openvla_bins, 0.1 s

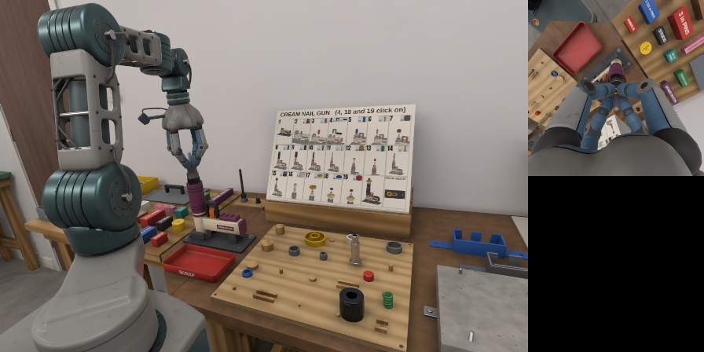R -209 -42 865, 10 94 31, 34 -33 88, 11, tips 0 -14 158, 15 0 157, 0 16 157, -15 0 157. Base. Camera 446, -11 -94 -31

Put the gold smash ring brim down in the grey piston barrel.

128 128 128 128 128 128 0 128 126 129 131 128 129 128 132 130 125 128 129 128 128 128
